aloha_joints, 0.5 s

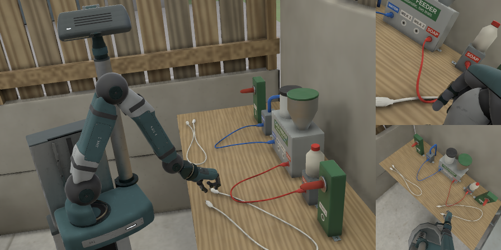R joints -87 21 139 -26 20, 58 465 911, -20 20 -96, 33 94 12, 14, tips 15 26 124, 15 67 126, 6 43 74. Torso joints 624. Base. Camera 1182 -121 1780, -82 38 -42, 46 88 -11
[-1.519, 0.362, 2.422, -0.449, 0.356, 0.15, 0.015, 0.026, 0.124, 0.015, 0.067, 0.126, 0.006, 0.043, 0.074, 0.624, 0.000, 0.000, 0.000]

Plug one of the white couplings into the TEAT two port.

[-1.561, 0.317, 2.381, -0.270, 0.026, 0.14, 0.015, 0.025, 0.124, 0.015, 0.068, 0.126, 0.006, 0.043, 0.074, 0.624, 0.000, 0.000, 0.000]
